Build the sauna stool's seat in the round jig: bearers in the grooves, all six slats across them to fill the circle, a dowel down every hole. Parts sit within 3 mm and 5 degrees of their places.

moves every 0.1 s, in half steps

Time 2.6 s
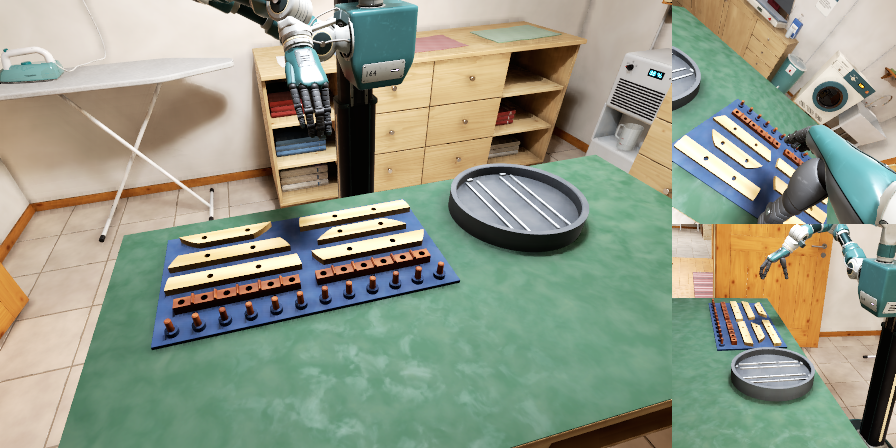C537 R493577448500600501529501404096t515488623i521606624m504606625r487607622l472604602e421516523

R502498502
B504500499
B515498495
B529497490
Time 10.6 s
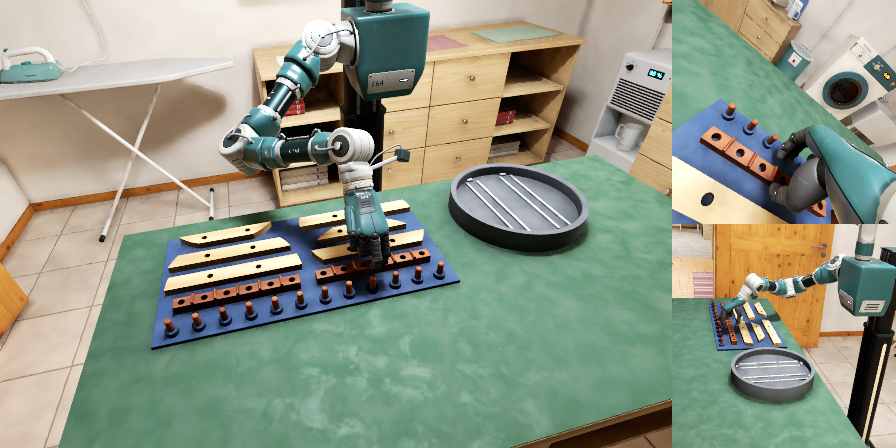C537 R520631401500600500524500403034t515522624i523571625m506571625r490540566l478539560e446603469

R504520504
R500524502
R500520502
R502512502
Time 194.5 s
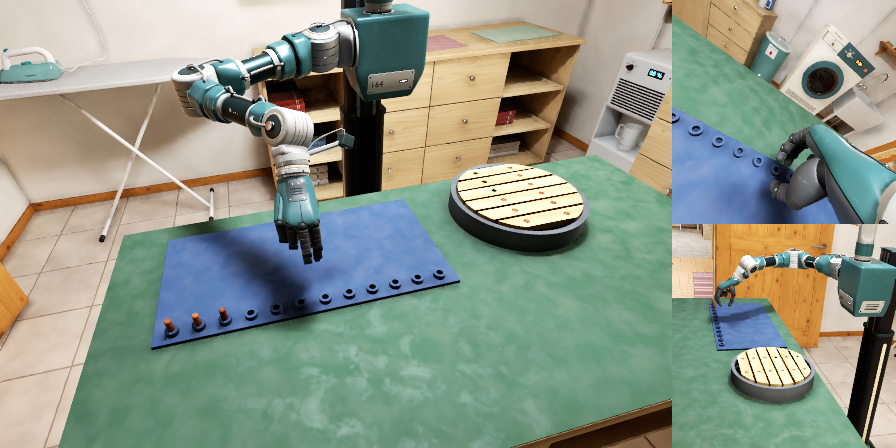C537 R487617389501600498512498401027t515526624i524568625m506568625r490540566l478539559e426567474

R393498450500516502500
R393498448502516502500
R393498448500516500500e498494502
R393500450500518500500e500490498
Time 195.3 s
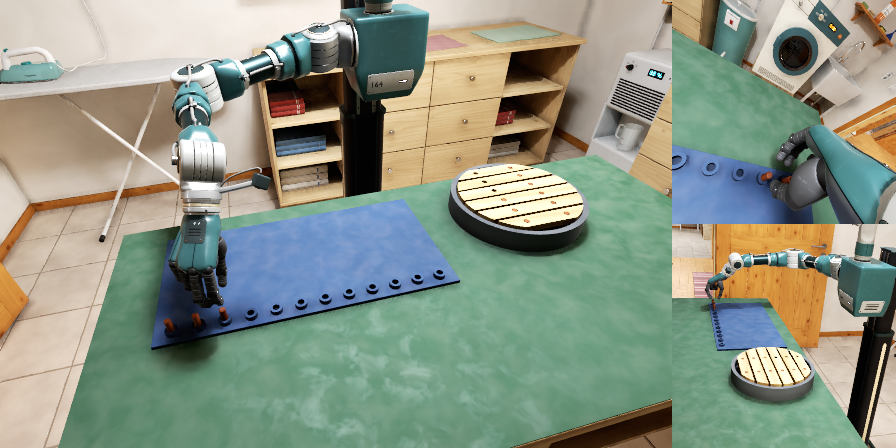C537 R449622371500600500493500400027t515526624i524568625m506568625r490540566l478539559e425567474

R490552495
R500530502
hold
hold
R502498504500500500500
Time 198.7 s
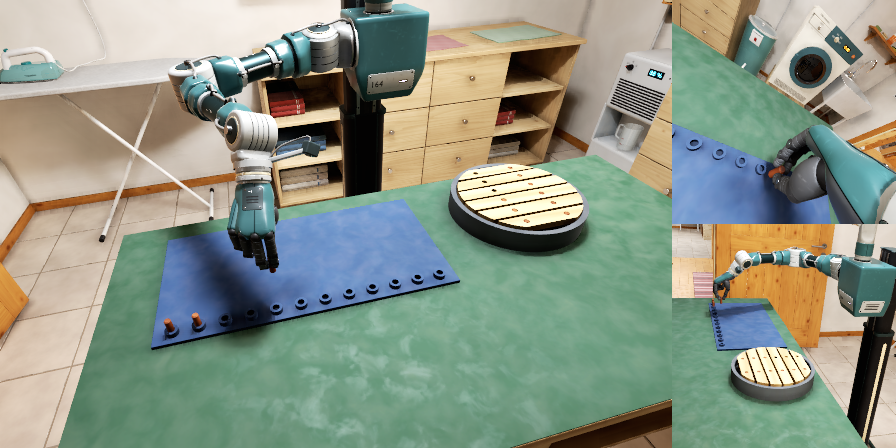C537 R474615384500600500505500400005t515536624i524556626m506554625r490541562l479540556e424565476

R603500560500486500500
R603500560502484500500
R603500558502484500500
R603500558500484500500e519500475
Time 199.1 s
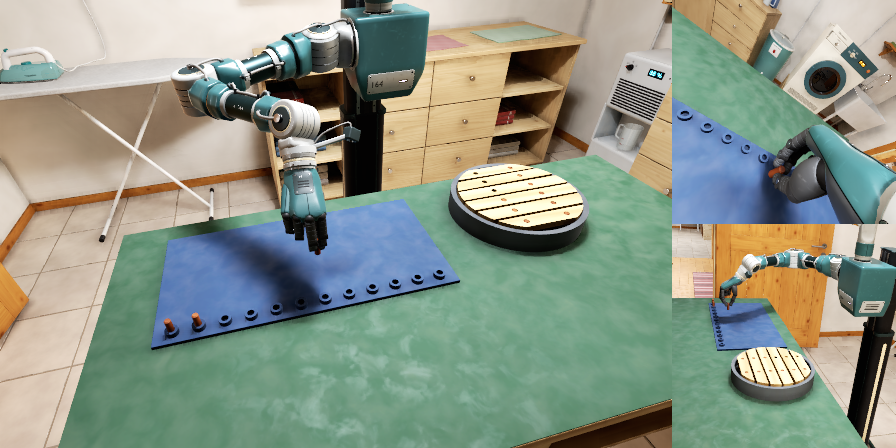C537 R494615395499600500516500401005t515536624i524556626m506554625r490541562l479540556e426567473

R603500558500486498500
R601498558500486498500
R603498558502484500500
R603498560500484500500
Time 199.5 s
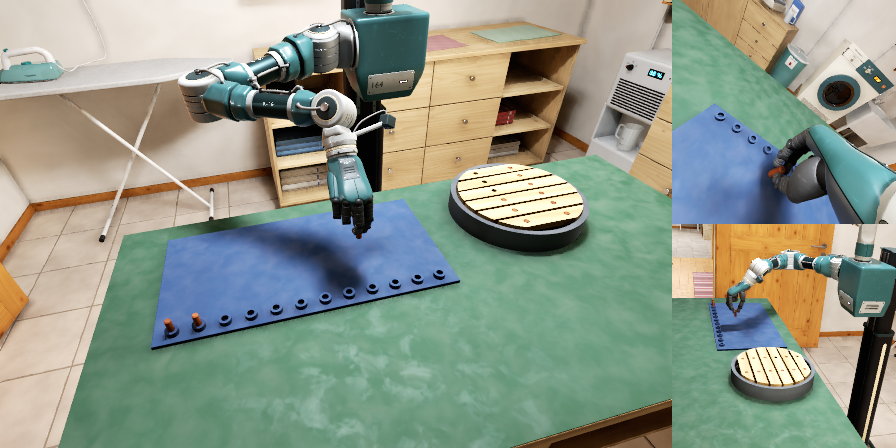C537 R515615407499600500526501403005t515536624i524556626m506554625r490541562l479540556e432568467

R603500558500484500500
R601500560500486500500
R603500558502486500500e559508453
R603500560502484500500e567506454
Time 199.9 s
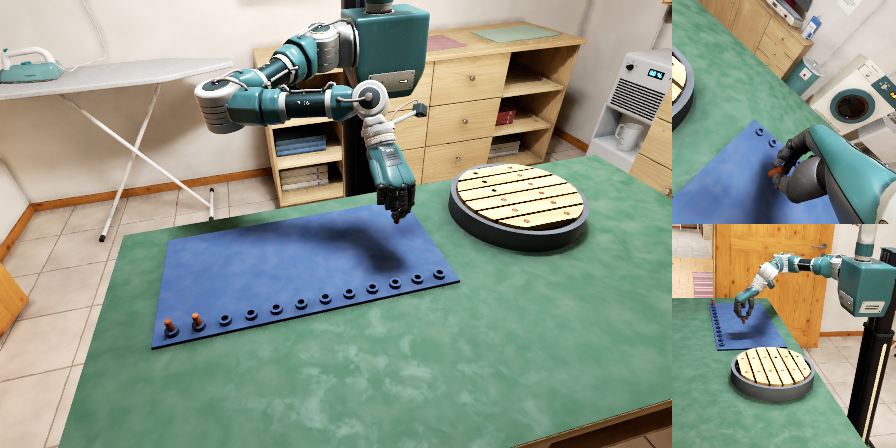C537 R532615417500600500534500406005t515536624i524556626m506554625r490541562l479540556e443570458

R603500558500484500500e575506454
R601500560500484500500e581508457
R601498558500486500500
R601498558500486500500
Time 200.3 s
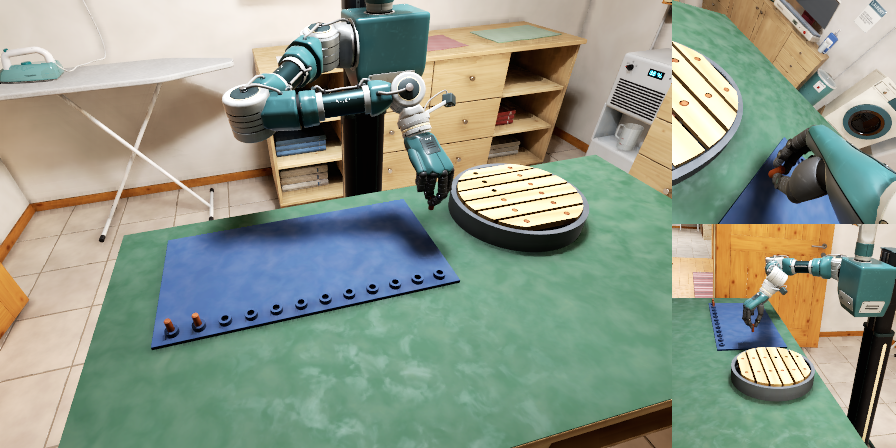C537 R555615429500600500545501411005t515536624i524556626m506554625r490541562l479540556e459572448

R603500558500484500500
R603500560500484500500
R603500560500486498500e601506480
R601500560500486498500e601502486
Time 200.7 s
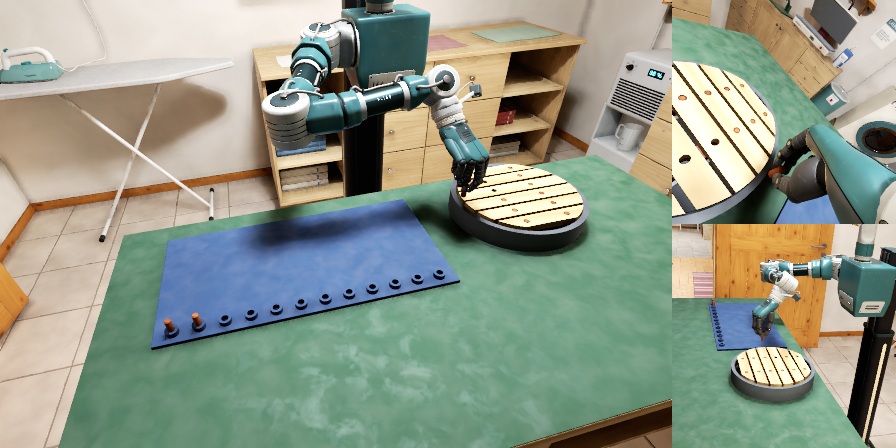C537 R576615441500600501554501416005t515536624i524556626m506554625r490541562l479540556e479574443

R601500558498484500500e603502492
R601500558500484500500e602502498
R587504551500488500500
R562512538500492498500
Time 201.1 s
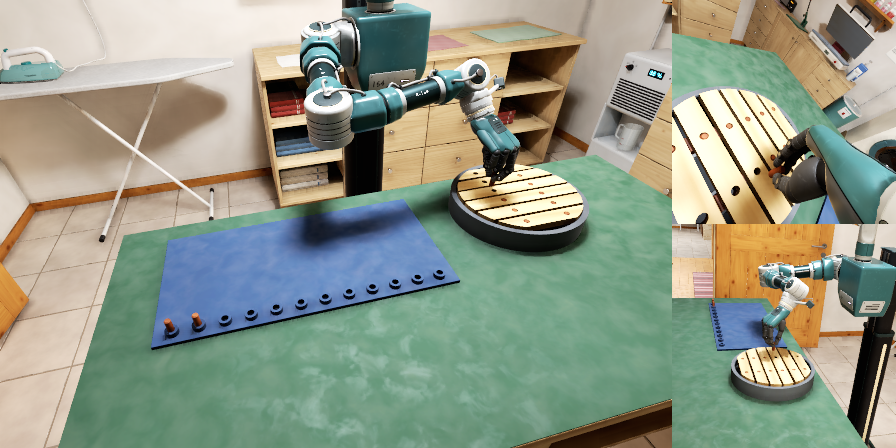C537 R595616451499600500562501422005t515536624i524556626m506554625r490541562l479540556e499574442

R535516522500494498500
hold
hold
hold
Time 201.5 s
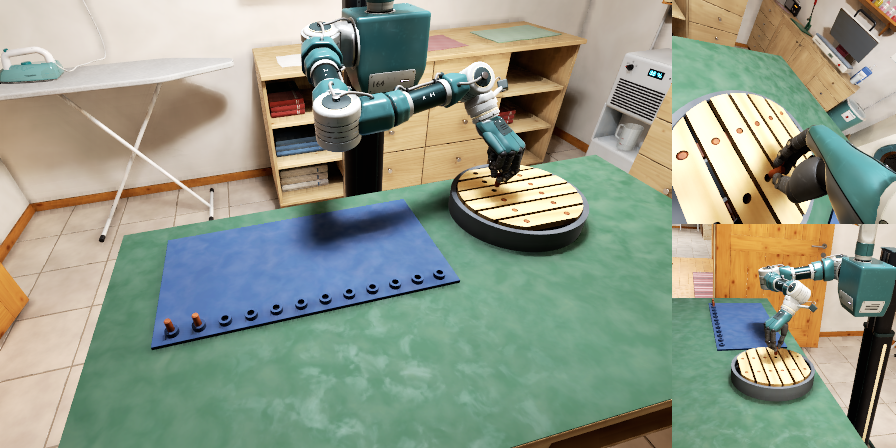C537 R597618453500600501564500423005t515536624i524556626m506554625r490541562l479540556e503575442

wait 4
R500500502
hold
hold
hold
R500508504
R498514506
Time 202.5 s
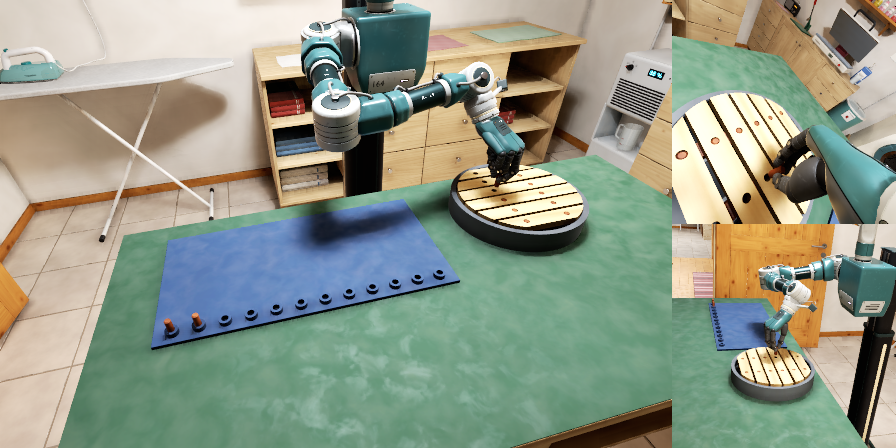C537 R597618453500600501564500423005t515536624i524556626m506554625r490541562l479540556e503576442

R498516506
R498512504
R500512502
R502512502
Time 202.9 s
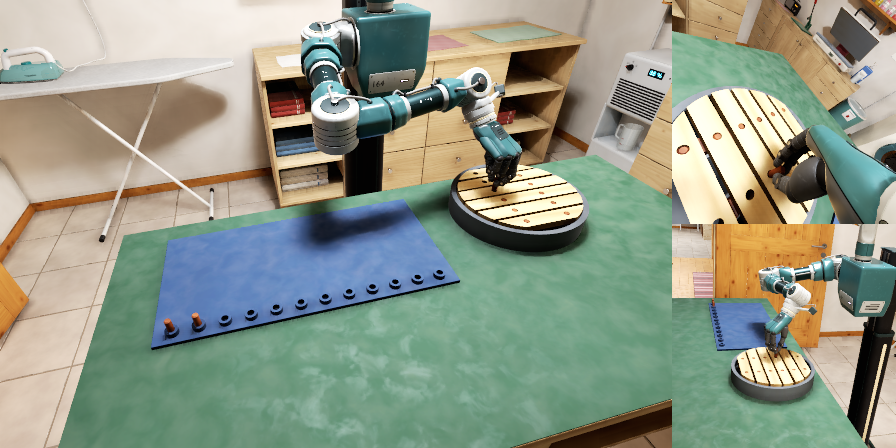C537 R597621453500600501564500423005t515536624i524556626m506554625r490541562l479540556e502578443

R502522504498500500500
R500528504496500498500
R500522504
hold
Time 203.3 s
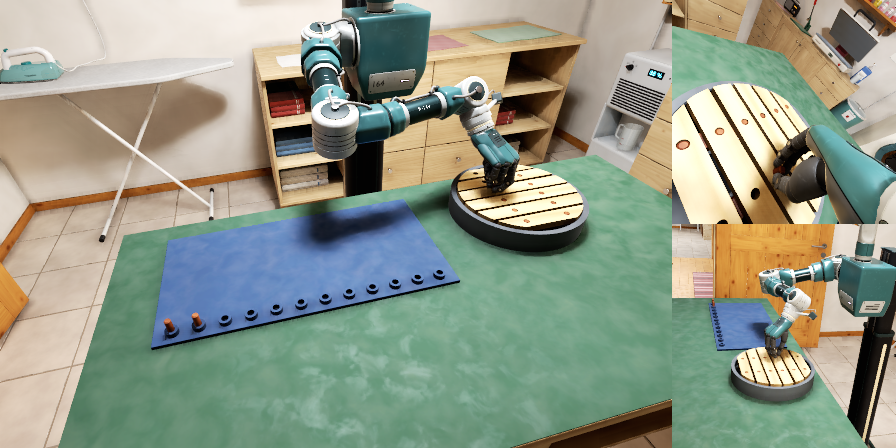C537 R597625453501600499564499423004t515536624i524556626m506554625r490541562l479540556e502580443

hold
R500502502t501503499i500498499r500500499l500500499
R500504502t500501500i500499500m500499500l500500499
Rt500499500i500501500m500501500r500500501l500500501
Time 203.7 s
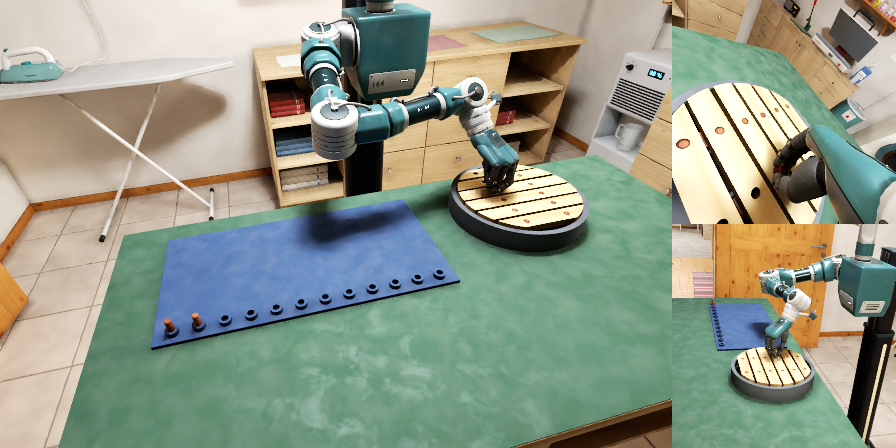C537 R596625453501600499564498423005t516536624i524556626m506554625r490541561l478540555e502580443

R502502502t500498500i500501500m500502500r500500501l500500501
R502500502t500497500i500502500m500503500
R500494502t500496500i500503500m500503500
R498472500t500493500i500507500m500508500e496480494
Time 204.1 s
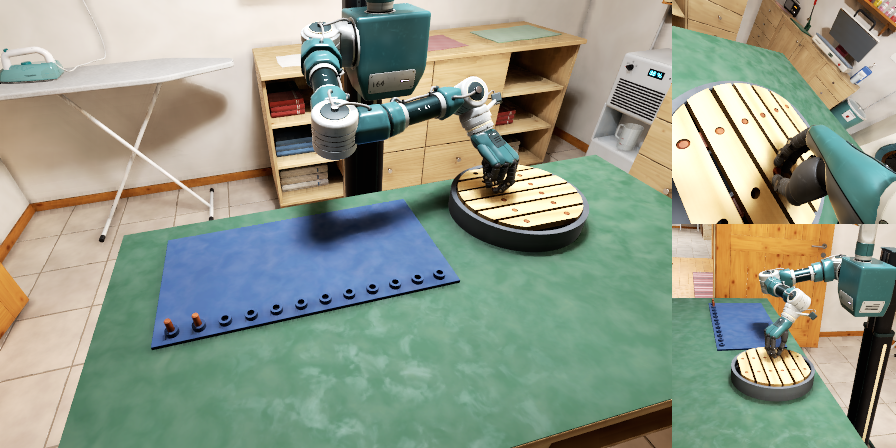C537 R596625453501600499564499423009t515533624i524558626m506557625r490541562l478540556e502580443

R488450495498502500500t500491500i500510500m500511500r500500502l500500502e490468491
R459452480498506500500t500494500l501499502e459468490
R426470462500512500500l501499502
R403486448500514500500r500500502l500500502
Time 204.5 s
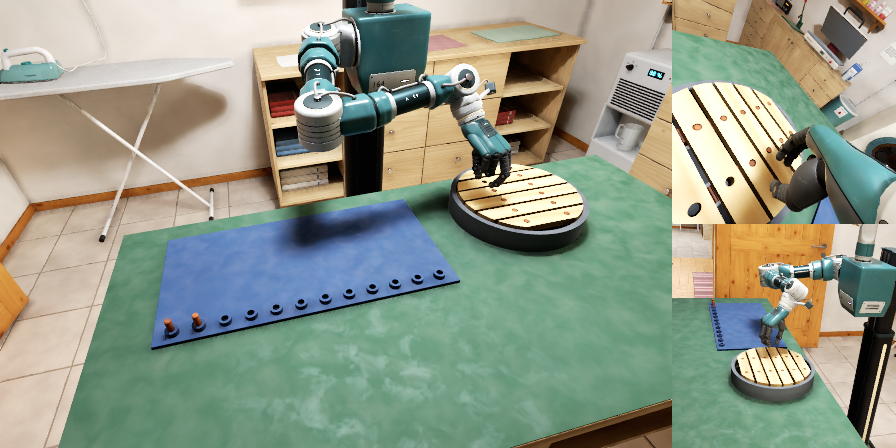C537 R589617449501600498560498420027t515526624i524568626m506568625r490541564l479539558e494575442

R397494446500514500500
R399498448500514500500l500500501e393494514
R401500448502516502500e395488518
R401500446500516502500r500499501e396490526
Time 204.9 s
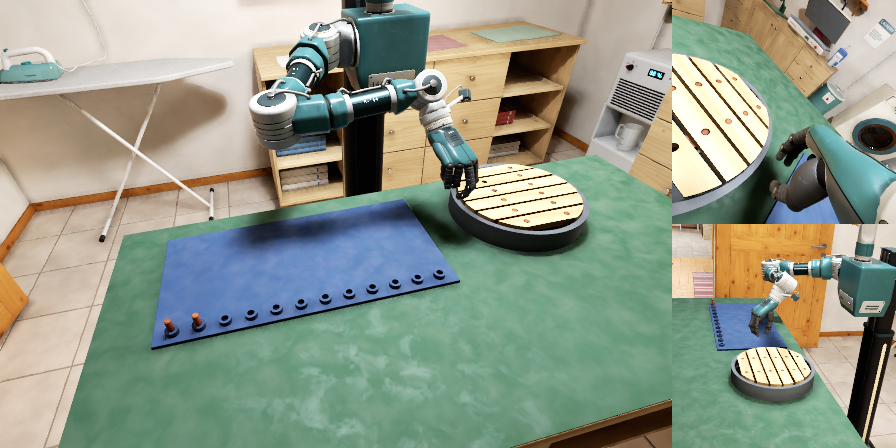C537 R565617437501600499551499414028t515525624i524568626m506568625r490541565l478539559e472574444

R399500446500516502500e398488532
R399498446500514500500
R399498448500514500500
R399498448500514500500
